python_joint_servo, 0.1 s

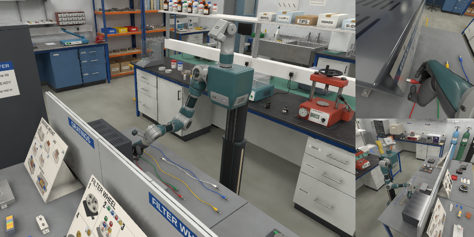R joints 11 14 -17 98 -18 -95 122, 534 -230 46, 46 11 -88, -13 -97 -19, 12, tips 17 28 107, 18 66 107, 7 43 74, -10 41 65, -22 39 57. Torso joints 845. Base. Camera 1210 961 946, -59 -69 -42, -77 64 1
arm.servo_j([0.192, 0.237, -0.293, 1.703, -0.321, -1.654, 2.122])
arm.gripper.move(0.012)
arm.move_thumb(0.017, 0.028, 0.107)
arm.move_index(0.018, 0.066, 0.107)
arm.move_middle(0.007, 0.043, 0.074)
arm.move_ring(-0.010, 0.041, 0.065)
arm.move_little(-0.022, 0.039, 0.057)
torso.move(0.845)
base.move(0.000, 0.000, 0.000)

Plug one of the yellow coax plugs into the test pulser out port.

arm.servo_j([0.164, 0.308, -0.291, 1.804, -0.239, -1.693, 2.015])
arm.move_thumb(0.017, 0.028, 0.106)
arm.move_middle(0.007, 0.043, 0.073)
arm.move_little(-0.021, 0.039, 0.058)
